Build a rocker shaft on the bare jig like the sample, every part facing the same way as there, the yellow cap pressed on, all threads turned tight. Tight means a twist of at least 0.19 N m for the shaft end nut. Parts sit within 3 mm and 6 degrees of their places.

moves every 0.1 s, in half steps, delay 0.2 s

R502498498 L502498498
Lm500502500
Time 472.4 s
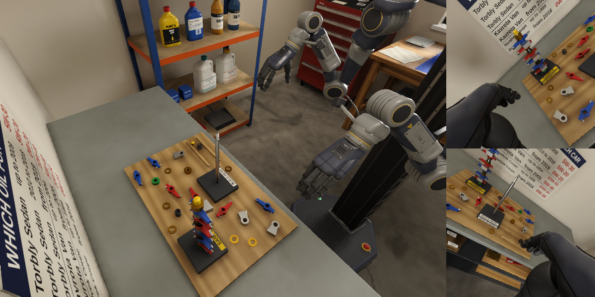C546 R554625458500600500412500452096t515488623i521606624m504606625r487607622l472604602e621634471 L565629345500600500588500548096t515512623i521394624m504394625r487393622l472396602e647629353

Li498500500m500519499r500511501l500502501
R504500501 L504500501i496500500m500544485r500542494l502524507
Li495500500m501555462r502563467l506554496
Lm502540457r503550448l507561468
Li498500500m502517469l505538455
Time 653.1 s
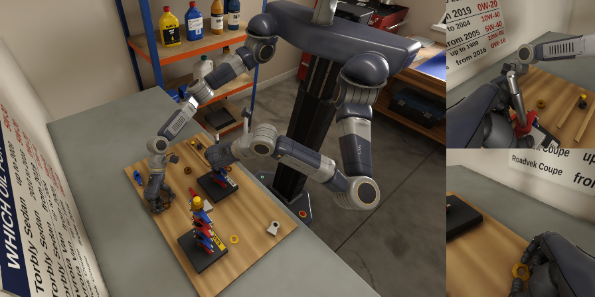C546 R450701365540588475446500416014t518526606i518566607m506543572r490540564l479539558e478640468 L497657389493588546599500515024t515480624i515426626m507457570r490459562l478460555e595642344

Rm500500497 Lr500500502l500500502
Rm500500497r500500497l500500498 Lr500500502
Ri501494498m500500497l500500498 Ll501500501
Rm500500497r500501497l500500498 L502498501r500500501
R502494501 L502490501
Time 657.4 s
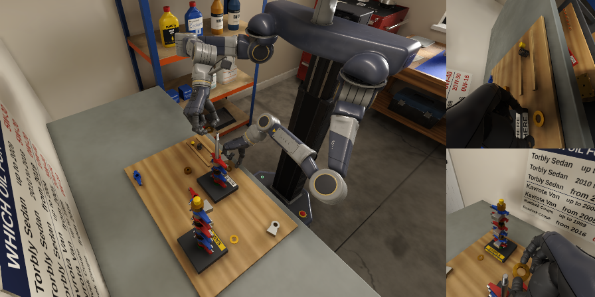C546 R491627390537588471439500421013t518527607i518565608m506544567r490542559l479541554e464603498 L510689410484591462592500462024t515480624i515425626m507457574r490460566l478461560e578643349

Re500508497
Re501540486
Re504572471
Re509582464
R503500500e514580461
Re519576457
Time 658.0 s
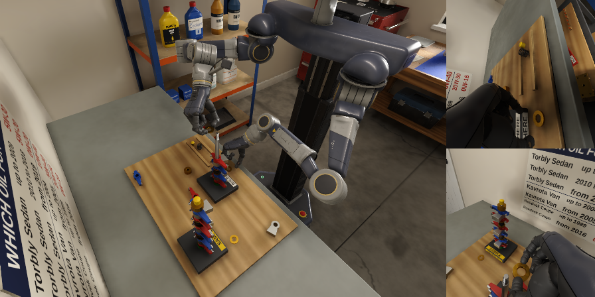C546 R491627389537588471439500421013t518527607i518565608m506544567r490542559l479541554e465616493 L510689410484591462592500462024t515480624i515425626m507457574r490460566l478461560e578643349

Re523572455
Re529568454
Re533562452
Re530552455
hold
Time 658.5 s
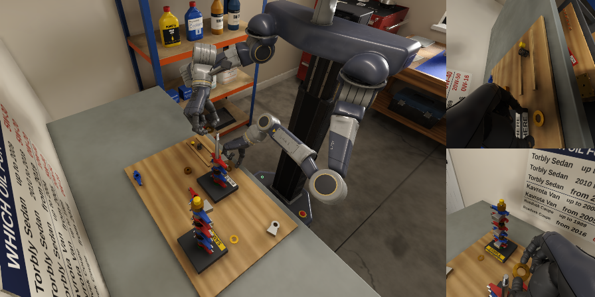C546 R491627389537588471439500421013t518527607i518565608m506544567r490542559l479541554e472635481 L510689410484591462592500462024t515480624i515425626m507457574r490460566l478461560e578643349

hold
hold
hold
Lt500501500i500499500
Lt500506501i499493501
Lt500517502i499482501
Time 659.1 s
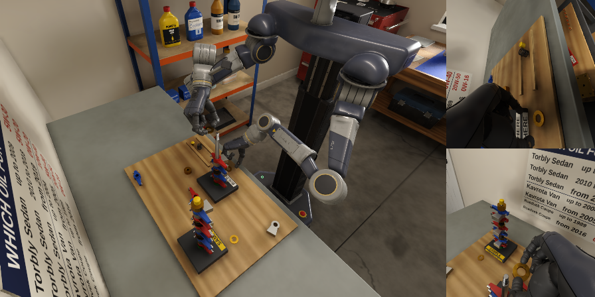C546 R491627389537588471439500421013t518527607i518565608m506544567r490542559l479541554e474638478 L510689410484591462592500462024t515480624i515425626m507457574r490460566l478461560e578643349

Lt500525500i500478499
Lt501523498i501478497
Lt500516497i501486497
hold
hold
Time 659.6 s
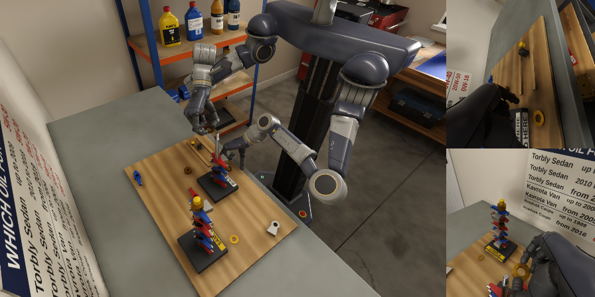C546 R491627389537588471439500421013t518527607i518565608m506544567r490542559l479541554e474638478 L510689410484591462592500462067t515509624i515396624m507457574r490460566l478461560e578643349

hold
hold
R517500500 Lt500491502i500510502
R531500498 Lt500484501i499517499
R532500497 Lt500485499i499516496
R527502497 Lt500489495i500513488
